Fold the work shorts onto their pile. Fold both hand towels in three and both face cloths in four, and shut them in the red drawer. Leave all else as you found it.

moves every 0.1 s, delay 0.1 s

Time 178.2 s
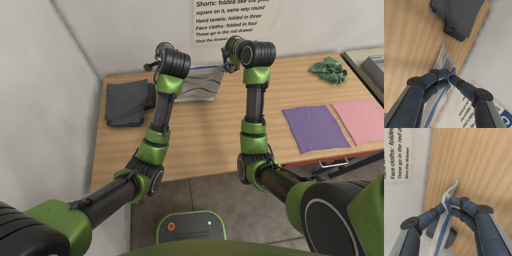C560 R535633390493589544543543421003t500490643i512510644m488509644e550648287 L476633381494589545461457581000t500510645i512494646m488493646e460645280 E495560

R514529402494500499500 L513529403
R511528419494500499500 L510528419494499500500
R509527435 L508528435495499500500
R507526447496500500500 L507527447
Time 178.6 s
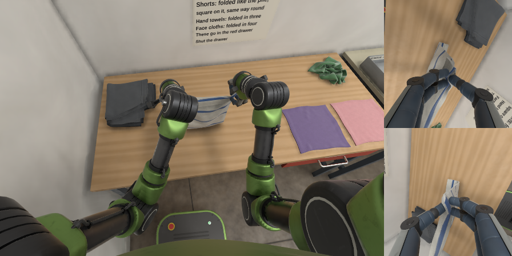C560 R539642361494592539544538418003t500490643i512510644m488510644e552655261 L481642352494592540461461583000t500510645i512493646m488493646e455653260 E495560

R506524457497500500500 L506525457497500500500
R504521466 L504521466
R503514478 L502514479
R501507489 L501507489
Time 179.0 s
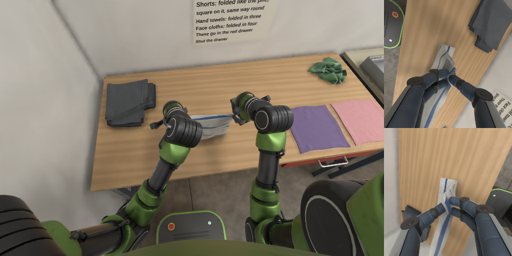C560 R541650349494593537544536418003t500490643i512510644m488510645e552656245 L483650340494592538461463584000t500510645i512493646m488493646e450655250 E495560

hold
hold
hold
hold
